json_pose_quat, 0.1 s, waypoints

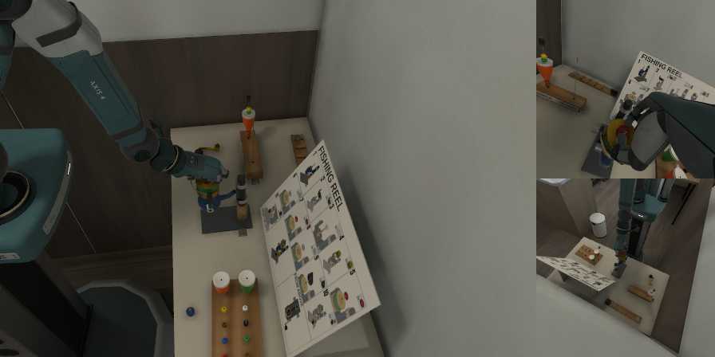R 450 136 182, 1 27 -96, 100 -9 -1, 9, tips 18 30 107, 18 63 108, 6 45 65. Base. Camera 527 -512 973, 7 63 -77, 100 -7 4
{"arm": {"position": [0.450, 0.136, 0.182], "rotation": [0.098, -0.730, -0.669, -0.098], "gripper": 0.009, "thumb": [0.018, 0.030, 0.107], "index": [0.018, 0.063, 0.108], "middle": [0.006, 0.045, 0.065]}, "base": [0.000, 0.000, 0.000]}

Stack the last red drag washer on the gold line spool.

{"arm": {"position": [0.450, 0.136, 0.202], "rotation": [0.099, -0.725, -0.675, -0.098], "gripper": 0.018, "thumb": [0.018, 0.024, 0.107], "index": [0.017, 0.070, 0.107], "middle": [0.006, 0.044, 0.069]}}
